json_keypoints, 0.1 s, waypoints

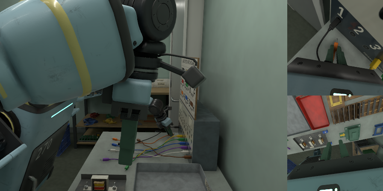R 398 -347 354, -12 1 -99, -1 -100 -1, 25. L 561 587 24, 44 24 -87, 51 -86 1, 11. Base. Camera 433 -666 508, -3 98 -19, 100 3 0
{"right": {"points": [412.7, -348.1, 473.0, 398.6, -324.6, 354.1, 398.1, -369.4, 353.7]}, "left": {"points": [508.4, 557.6, 128.3, 568.5, 573.7, 24.5, 552.8, 600.1, 24.1]}, "base": [0.0, 0.0, 0.000]}

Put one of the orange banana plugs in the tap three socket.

{"right": {"points": [411.4, -348.0, 473.3, 397.8, -324.8, 354.3, 397.3, -369.6, 354.0]}, "left": {"points": [499.9, 548.9, 150.2, 560.7, 559.7, 46.8, 553.6, 578.4, 46.5]}, "base": [0.2, 0.0, -0.001]}
